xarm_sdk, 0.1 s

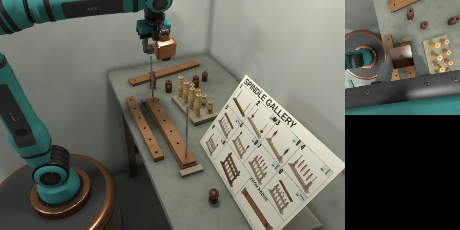R 518 107 282, -8 35 -93, 98 22 0, 39. Camera 413 -864 718, 15 78 -61, 98 -19 0
arm.set_servo_cartesian([517.8, 106.8, 282.0, -179.8, -21.0, 102.4])
arm.set_gripper_position(302)

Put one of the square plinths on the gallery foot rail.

arm.set_servo_cartesian([516.5, 106.5, 277.5, -179.9, -20.9, 100.8])
arm.set_gripper_position(225)
